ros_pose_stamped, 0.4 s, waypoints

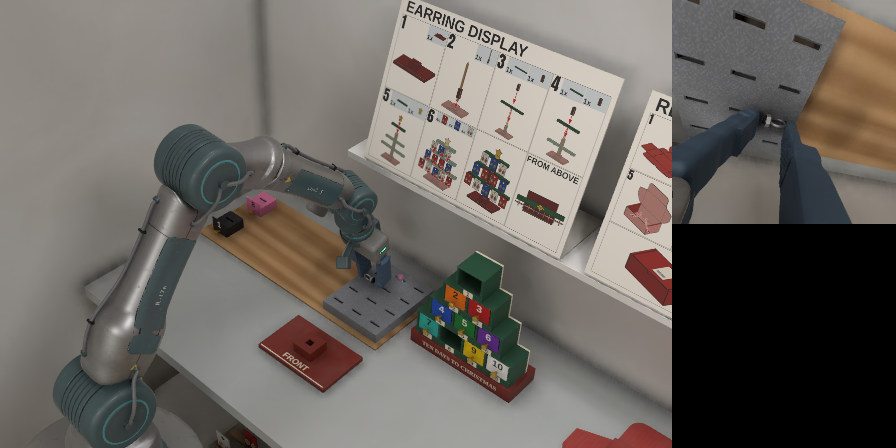R 644 -9 45, 30 9 -95, -3 100 8, 33. Base. Camera -416 -935 1277, 57 54 -62, 69 -72 0
pose: {position: {x: 0.6437, y: -0.0091, z: 0.0446}, orientation: {x: -0.009, y: 0.987, z: 0.044, w: 0.154}}
gripper: {position: 0.0325}
base: {forward: 0.0000, left: 0.0000, turn_left: 0.000}

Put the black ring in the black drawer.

pose: {position: {x: 0.6436, y: -0.0088, z: 0.0434}, orientation: {x: -0.009, y: 0.987, z: 0.043, w: 0.154}}
gripper: {position: 0.0245}
base: {forward: -0.0001, left: 0.0005, turn_left: 0.000}
